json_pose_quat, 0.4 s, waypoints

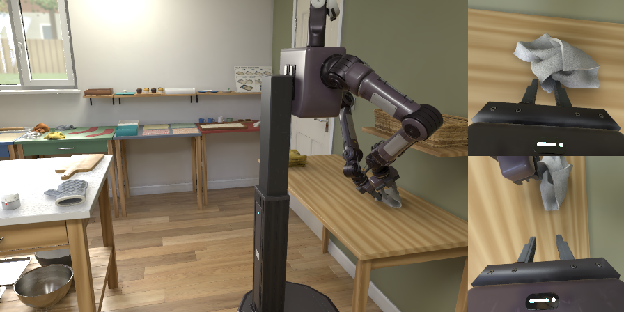R 392 -128 109, 53 15 -83, 85 -11 52, 40. L 454 44 21, 71 -1 -70, -2 -100 0, 32. Base. Camera -589 -1359 676, 21 94 -27, 98 -22 0
{"right": {"position": [0.392, -0.128, 0.109], "rotation": [0.134, 0.699, 0.655, 0.254], "gripper": 0.040}, "left": {"position": [0.454, 0.044, 0.021], "rotation": [0.003, 0.923, -0.007, 0.385], "gripper": 0.032}, "base": [0.000, 0.000, 0.000]}

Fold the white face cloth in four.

{"left": {"gripper": 0.022}}
